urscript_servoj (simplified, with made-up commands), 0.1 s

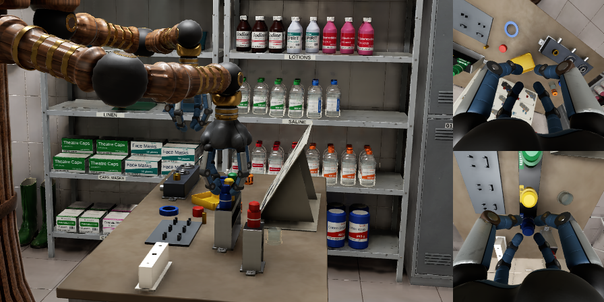R joints 29 78 -95 101 77 -87 116, 648 -30 161, 1 0 -100, 73 -68 0, 42, tips 0 -32 178, 29 0 178, 0 30 178, -31 0 178. L joints 75 81 -89 136 84 -97 45, 478 319 259, 0 0 -100, -96 27 0, 40, tips 0 30 179, 30 0 178, 0 -30 178, -30 0 179. Torso joints 412. Base. Camera 872 -1638 601, -14 97 -21, 99 14 1
right: servoj([0.5018, 1.3641, -1.6604, 1.7654, 1.3418, -1.5174, 2.0269])
right: rq_move(200)
right: set_thumb([0.000, -0.032, 0.178])
right: set_index([0.029, 0.000, 0.178])
right: set_middle([0.000, 0.030, 0.178])
right: set_ring([-0.031, 0.000, 0.178])
left: servoj([1.3006, 1.4060, -1.5604, 2.3736, 1.4575, -1.6982, 0.7881])
left: rq_move(203)
left: set_thumb([0.000, 0.030, 0.179])
left: set_index([0.030, 0.000, 0.178])
left: set_middle([0.000, -0.030, 0.178])
left: set_ring([-0.030, 0.000, 0.179])
set_torso([0.412])
set_base([0.000, 0.000, 0.0000])

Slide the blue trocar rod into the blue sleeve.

right: servoj([0.5040, 1.3738, -1.6456, 1.7761, 1.3534, -1.5315, 2.0316])
right: rq_move(190)
right: set_thumb([0.000, -0.036, 0.179])
right: set_index([0.034, 0.000, 0.179])
right: set_middle([0.000, 0.035, 0.179])
right: set_ring([-0.035, 0.000, 0.179])
left: rq_move(202)
left: set_index([0.029, 0.000, 0.178])
